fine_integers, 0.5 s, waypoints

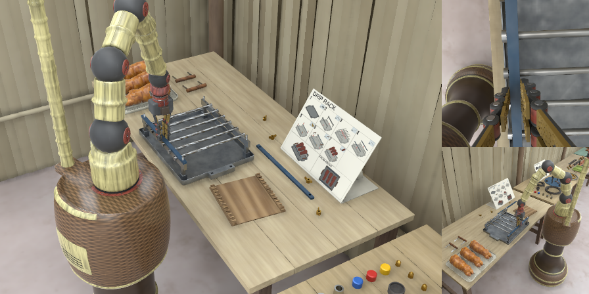R 447 210 117, 0 1 -100, 95 -31 -1, 15. Base. Camera -868 -1259 1462, 61 53 -58, 66 -75 0
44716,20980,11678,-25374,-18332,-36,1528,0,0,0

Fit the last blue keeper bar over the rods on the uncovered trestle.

44708,21000,11611,-25371,-18162,3,3445,3,14,-1
